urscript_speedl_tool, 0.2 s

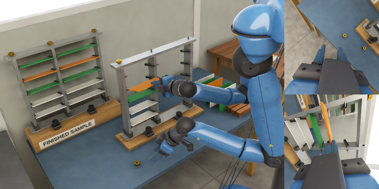R 9 710 1249, -62 25 74, -14 -97 21, 4. L -8 869 920, -54 81 22, 31 -6 95, 42. Base. Camera 1074, -4 52 85, 100 7 0

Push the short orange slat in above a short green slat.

speedl(in_tool([-0.005, 0.003, 0.032, 0.00, 0.00, 0.00]), a=5) # right
rq_move(255) # right
speedl(in_tool([0.000, 0.000, 0.000, 0.00, 0.00, 0.00]), a=5) # left
rq_move(142) # left
set_base([0.000, 0.000, 0.00])
